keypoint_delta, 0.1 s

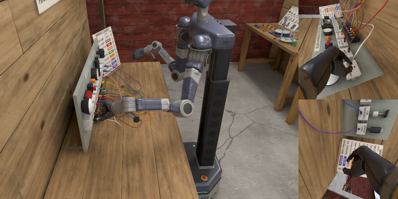R -112 762 1899, -36 64 67, -88 1 -48, 13, tips 15 27 125, 15 66 125, 6 44 74, -10 41 66, -21 40 59. L -254 730 1009, -77 64 -7, 9 0 -100, 2, tips 15 -35 124, 16 -60 125, 7 -45 63, -10 -43 57, -22 -42 51. Base. Camera 1733, 0 52 85, 100 0 0

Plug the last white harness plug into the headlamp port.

R500500500497500499505500503t500500499i500499500m500500500r500500500l500500499 L494502502500500505501500496t500496499i501505499m500500500r500500500l500500500 B500500500
